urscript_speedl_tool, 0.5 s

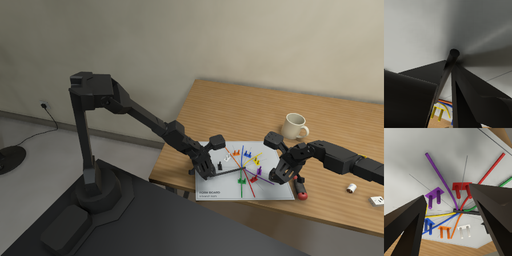R 284 624 418, -24 94 23, -68 1 -74, 41. L 83 683 461, 55 83 0, -24 16 96, 7. Camera 1511, 0 69 72, 100 0 0

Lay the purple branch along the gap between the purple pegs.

speedl(in_tool([0.019, -0.028, 0.005, 0.02, -0.03, -0.25]), a=5) # right
rq_move(98) # right
speedl(in_tool([0.000, 0.000, 0.000, 0.00, 0.00, 0.00]), a=5) # left
rq_move(255) # left
